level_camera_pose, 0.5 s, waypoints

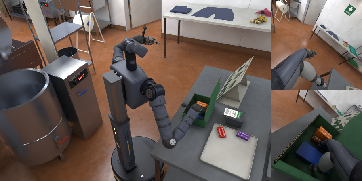R 386 1264 1167, 2 100 3, 53 -4 85, 56, tips 15 10 125, 21 81 126, 4 80 126, -12 80 122, -28 77 109. L 112 862 1707, 88 46 12, 23 -19 -95, 96, tips 15 12 123, 21 -106 124, 4 -106 125, -13 -107 122, -28 -104 102. Base. Camera 2104, -5 63 77, 100 8 0
R597816542502600503553496585056t500500500i500500500m500500500r500500500l500500500 L528716677588546512523481405096t500500500i500500500m500500500r500500500l500500500 B500500500

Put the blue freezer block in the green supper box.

R597816542502600503553497585069t500495500i500507500m500508500r500508500l501512500
